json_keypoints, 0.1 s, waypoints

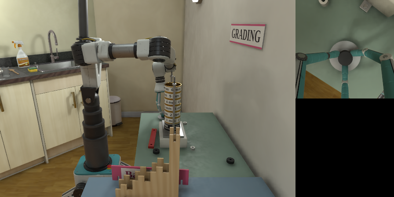R 461 -45 27, 10 -18 -98, -99 -6 -9, 28, tips 0 -19 198, 18 11 199, -18 11 199. Base. Camera 355 -1303 569, 0 95 -33, 100 -1 -2
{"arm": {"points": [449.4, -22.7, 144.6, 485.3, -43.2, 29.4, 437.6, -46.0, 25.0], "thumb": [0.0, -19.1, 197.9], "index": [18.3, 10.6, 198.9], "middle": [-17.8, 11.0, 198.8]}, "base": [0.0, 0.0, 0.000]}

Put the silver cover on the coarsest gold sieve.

{"arm": {"points": [443.4, -40.4, 194.1, 472.7, -61.2, 78.4, 438.9, -63.5, 75.2], "thumb": [0.0, -2.3, 192.3], "index": [-5.5, -3.2, 189.5], "middle": [4.9, -3.0, 189.5]}, "base": [0.0, 0.2, 0.000]}
